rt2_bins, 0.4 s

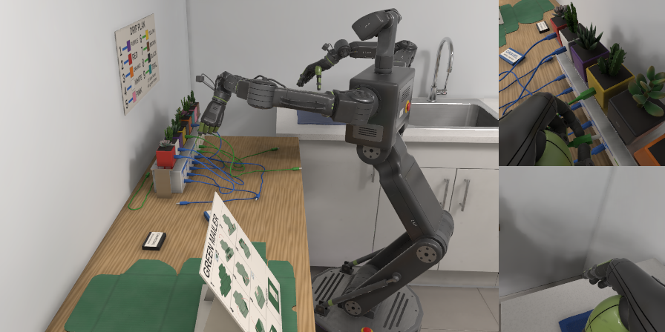R 429 -299 199, 12 41 -91, 96 -27 0, 96, tips 15 -12 123, 21 106 124, 4 106 125, -13 107 122, -28 104 102. L 612 311 129, 45 -4 -89, 32 -93 20, 2, tips 18 -33 107, 19 -56 108, 7 -45 63, -10 -43 56, -22 -42 51. Base. Camera -402 1703 764, 45 -79 -41, -87 -50 -1

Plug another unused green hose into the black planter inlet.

0 128 128 128 128 128 128 0 128 128 128 128 128 128 128 128 128 128 128 128 128 128 128 143 133 128 125 137 166 255 128 128 128 128 128 128 128 128 128 128 128 128 128 128 128 128 128 128
